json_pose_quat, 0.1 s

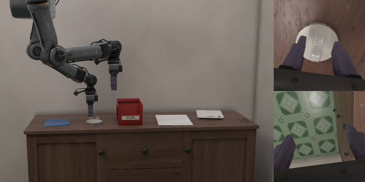R 391 33 1075, 0 0 -100, 0 100 0, 94. L 258 318 864, 0 0 -100, 0 100 0, 48. Base. Camera 319 -1968 1380, 10 98 -16, 100 -10 0
{"right": {"position": [0.391, 0.033, 1.075], "rotation": [0.000, 0.000, 1.000, 0.000], "gripper": 0.094}, "left": {"position": [0.258, 0.318, 0.864], "rotation": [0.002, 0.000, -1.000, 0.001], "gripper": 0.048}, "base": [0.000, 0.000, 0.000]}

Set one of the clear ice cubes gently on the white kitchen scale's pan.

{"left": {"position": [0.258, 0.317, 0.842], "rotation": [0.000, 0.000, -1.000, 0.000]}}
